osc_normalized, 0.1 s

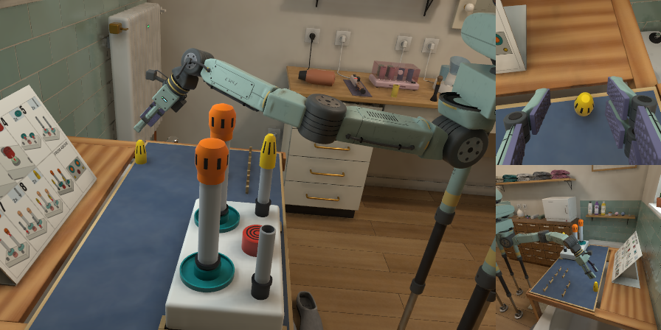R 1047 -129 150, 63 -9 -77, -13 -99 1, 58. Base. Camera 739 969 603, 0 -89 -46, -100 -4 8

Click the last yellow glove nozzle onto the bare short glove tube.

[0.018, -0.015, -0.036, 0.003, 0.000, -0.010, 0.04, 0.000, 0.000, 0.000]
